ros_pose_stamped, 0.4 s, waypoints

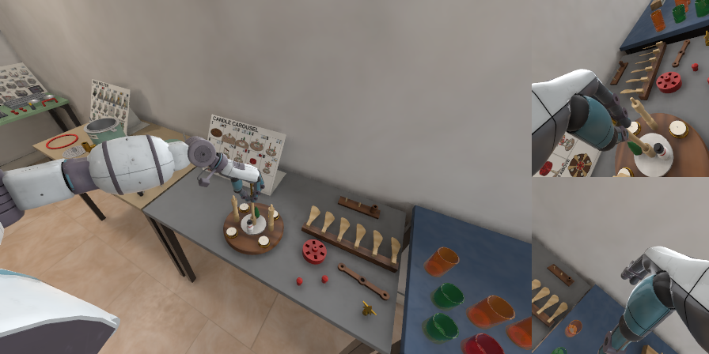R 560 -410 1332, 0 0 -100, 100 0 0, 119, tips 21 -14 152, 30 130 154, 6 130 155. L 601 245 976, 6 -10 -99, -51 85 -11, 0, tips 21 -48 153, 34 -64 154, 9 -69 154. Base. Head 18 42. Camera 107 26 1555, 71 23 -67, 31 -95 0
right_pose: {position: {x: 0.5601, y: -0.4096, z: 1.3316}, orientation: {x: 0.707, y: 0.707, z: 0.001, w: 0.000}}
right_gripper: {position: 0.1190}
right_thumb: {thumb_x: 0.0213, thumb_y: -0.0135, thumb_z: 0.1519}
right_index: {index_x: 0.0299, index_y: 0.1296, index_z: 0.1536}
right_middle: {middle_x: 0.0057, middle_y: 0.1303, middle_z: 0.1545}
left_pose: {position: {x: 0.6009, y: 0.2447, z: 0.9763}, orientation: {x: -0.265, y: 0.963, z: -0.055, w: 0.018}}
left_gripper: {position: 0.0000}
left_thumb: {thumb_x: 0.0214, thumb_y: -0.0479, thumb_z: 0.1528}
left_index: {index_x: 0.0336, index_y: -0.0640, index_z: 0.1541}
left_middle: {middle_x: 0.0087, middle_y: -0.0694, middle_z: 0.1538}
base: {forward: 0.0000, left: 0.0000, turn_left: 0.000}
head: {pan: 0.315, tilt: 0.733}

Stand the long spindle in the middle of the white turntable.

right_pose: {position: {x: 0.5602, y: -0.4095, z: 1.3316}, orientation: {x: 0.707, y: 0.707, z: 0.001, w: 0.000}}
right_thumb: {thumb_x: 0.0213, thumb_y: -0.0134, thumb_z: 0.1520}
left_pose: {position: {x: 0.6009, y: 0.2448, z: 0.9757}, orientation: {x: -0.265, y: 0.963, z: -0.054, w: 0.018}}
left_gripper: {position: 0.0052}
left_thumb: {thumb_x: 0.0214, thumb_y: -0.0432, thumb_z: 0.1530}
left_index: {index_x: 0.0338, index_y: -0.0690, index_z: 0.1542}
left_middle: {middle_x: 0.0087, middle_y: -0.0739, middle_z: 0.1540}
